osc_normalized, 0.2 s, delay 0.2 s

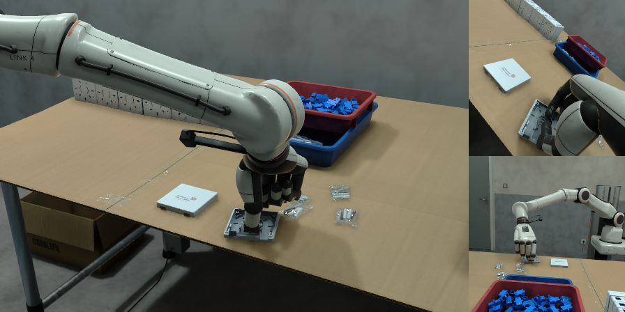R 484 -572 6, -2 7 -100, 95 32 0, 0, tips 24 51 154, 26 82 156, 10 60 97, -14 56 86, -31 57 77. Camera -267 -973 529, 79 46 -42, 49 -87 -2

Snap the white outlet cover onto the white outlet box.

[0.003, 0.001, 0.018, 0.000, 0.000, 0.000, 1.00, 0.000, 0.000, 0.000, 0.000, 0.000, 0.000, 0.005, 0.000, 0.019, 0.000, -0.005, 0.017, -0.002, -0.005, 0.008]
